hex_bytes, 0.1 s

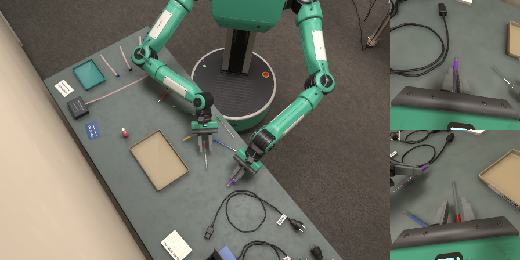R 46 1436 608, 6 62 -78, -100 0 -7, 30. L 166 1439 478, -50 71 -49, -72 -3 69, 10. Camera 1472, 0 90 44, 100 0 0

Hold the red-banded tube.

800801800800800800BB27D77DB8278077F783BED7
